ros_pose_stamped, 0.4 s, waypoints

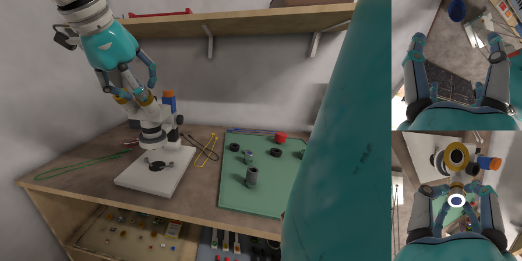R 431 -258 296, 22 -56 -80, -46 -78 41, 39, tips 0 -26 123, 27 0 124, 0 26 123, -26 0 124. L 374 303 486, -5 0 -100, 28 -96 -2, 126, tips 0 73 123, 73 0 123, 0 -73 123, -73 0 123. Base. Head -53 24. Camera 132 -73 343, 55 -73 -41, -80 -61 0
right_pose: {position: {x: 0.4312, y: -0.2576, z: 0.2962}, orientation: {x: 0.928, y: -0.200, z: 0.177, w: 0.261}}
right_gripper: {position: 0.0390}
right_thumb: {thumb_x: 0.0000, thumb_y: -0.0262, thumb_z: 0.1234}
right_index: {index_x: 0.0266, index_y: 0.0000, index_z: 0.1235}
right_middle: {middle_x: 0.0000, middle_y: 0.0261, middle_z: 0.1229}
right_ring: {ring_x: -0.0262, ring_y: 0.0000, ring_z: 0.1235}
left_pose: {position: {x: 0.3736, y: 0.3026, z: 0.4857}, orientation: {x: -0.990, y: -0.139, z: 0.023, w: 0.006}}
left_gripper: {position: 0.1261}
left_thumb: {thumb_x: 0.0000, thumb_y: 0.0727, thumb_z: 0.1231}
left_index: {index_x: 0.0728, index_y: 0.0000, index_z: 0.1231}
left_middle: {middle_x: 0.0000, middle_y: -0.0728, middle_z: 0.1231}
left_ring: {ring_x: -0.0728, ring_y: 0.0000, ring_z: 0.1231}
base: {forward: 0.0000, left: 0.0000, turn_left: 0.000}
head: {pan: -0.919, tilt: 0.420}

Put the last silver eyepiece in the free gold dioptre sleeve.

right_pose: {position: {x: 0.4238, y: -0.2506, z: 0.3204}, orientation: {x: 0.928, y: -0.200, z: 0.175, w: 0.260}}
right_gripper: {position: 0.0428}
right_thumb: {thumb_x: 0.0000, thumb_y: -0.0283, thumb_z: 0.1234}
right_index: {index_x: 0.0288, index_y: 0.0000, index_z: 0.1235}
right_middle: {middle_x: 0.0000, middle_y: 0.0282, middle_z: 0.1229}
right_ring: {ring_x: -0.0284, ring_y: 0.0000, ring_z: 0.1235}
left_pose: {position: {x: 0.3735, y: 0.3025, z: 0.4857}, orientation: {x: -0.990, y: -0.139, z: 0.023, w: 0.006}}
base: {forward: 0.0001, left: -0.0002, turn_left: 0.000}
